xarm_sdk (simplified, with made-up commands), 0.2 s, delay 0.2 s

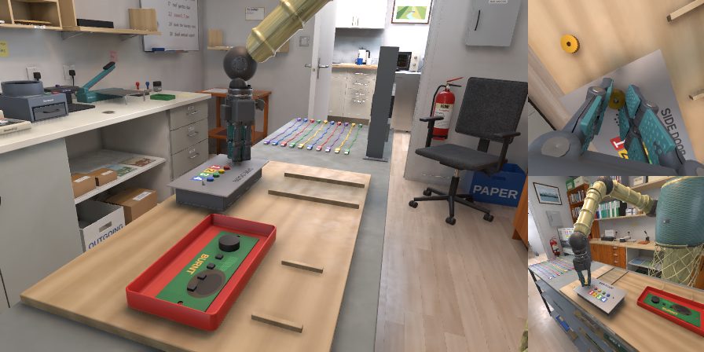R 870 -37 86, 1 0 -100, -91 41 0, 21. Camera 235 671 367, 57 -74 -34, -78 -62 3
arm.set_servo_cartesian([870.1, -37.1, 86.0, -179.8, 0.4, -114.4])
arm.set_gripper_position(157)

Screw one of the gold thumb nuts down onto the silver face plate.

arm.set_servo_cartesian([870.4, -37.3, 86.7, -179.8, 0.3, -114.5])
arm.set_gripper_position(287)
